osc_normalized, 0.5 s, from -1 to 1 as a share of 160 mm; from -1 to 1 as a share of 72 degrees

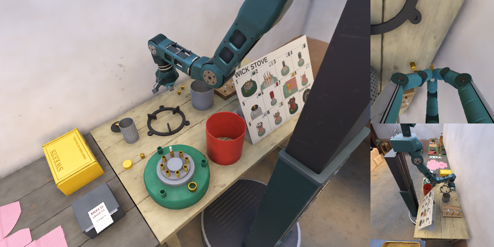R 554 53 104, 52 -20 -83, 83 -11 55, 2, tips 0 -7 151, 7 4 152, -11 6 152. Base. Camera -197 460 707, 58 -37 -72, -61 -79 -9

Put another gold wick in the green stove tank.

[-0.066, 0.076, -0.001, 0.020, -0.009, -0.057, 1.00, 0.000, 0.000, 0.000, 0.000, 0.000, 0.000, 0.000, 0.000, 0.000, 0.000, 0.000, 0.000]
